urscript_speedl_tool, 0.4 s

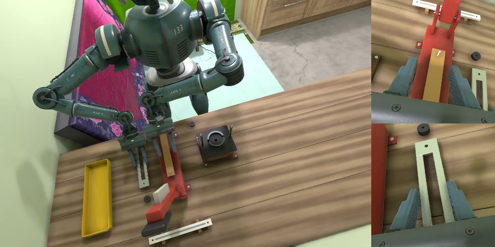R -310 769 274, 18 64 -74, -97 -1 -25, 41. L -161 654 272, 19 66 -73, -97 1 -25, 48. Base. Camera 803, -11 85 51, 99 13 0

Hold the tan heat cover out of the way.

speedl(in_tool([-0.033, 0.001, 0.027, 0.00, 0.00, 0.00]), a=5) # right
rq_move(181) # right
speedl(in_tool([-0.016, 0.029, 0.014, 0.00, 0.00, 0.00]), a=5) # left
rq_move(145) # left
set_base([0.000, 0.000, 0.000])
